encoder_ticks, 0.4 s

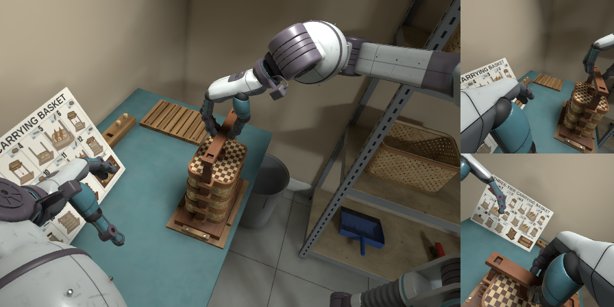R joints 71 46 -57 128 43 -97 68, 602 -126 299, -3 2 -100, 100 -5 -3, 21, tips 22 34 153, 34 75 155, 10 76 154. L joints 75 39 -57 73 110 -75 -17, 742 134 256, -47 -35 -81, -61 80 0, 119, tips 21 26 145, 30 -142 146, 5 -143 148. Torso joints 542. Base. Camera 487 456 795, 10 -71 -69, -95 -28 15
2855,2575,1398,3502,2541,943,2825,21,22,34,153,34,75,155,10,76,154,2902,2488,1394,2884,3301,1199,1857,119,21,26,145,30,-142,146,5,-143,148,542,0,0,2048

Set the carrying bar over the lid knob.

2841,2576,1389,3501,2520,953,2825,6,24,50,149,33,67,152,9,70,152,2902,2488,1394,2884,3302,1198,1857,119,22,26,145,30,-142,146,6,-142,148,542,0,0,2048
